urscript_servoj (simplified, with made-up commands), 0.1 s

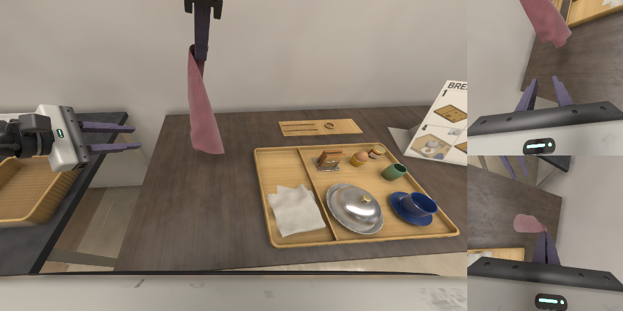R joints 124 7 -91 76 -77 80 -24, 525 70 1239, 42 23 -88, 90 4 44, 2. L joints 82 96 -86 130 -93 35 -41, 464 292 1041, 65 -43 -63, -76 -40 -51, 40. Torso joints 399. Base. Head 0 52. Camera 145 0 1361, 62 0 -78, 0 -100 0
right: servoj([2.1644, 0.1276, -1.5820, 1.3223, -1.3493, 1.3997, -0.4174])
right: rq_move(251)
left: servoj([1.4277, 1.6768, -1.5081, 2.2624, -1.6166, 0.6134, -0.7148])
left: rq_move(175)
set_torso([0.399])
set_base([0.000, 0.000, 0.0000])
set_head([0.0001, 0.9016])

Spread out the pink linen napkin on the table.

right: rq_move(255)
left: servoj([1.4052, 1.6927, -1.5309, 2.2462, -1.5299, 0.5522, -0.6876])
set_base([0.000, 0.000, 0.0001])
set_head([0.0027, 0.9007])
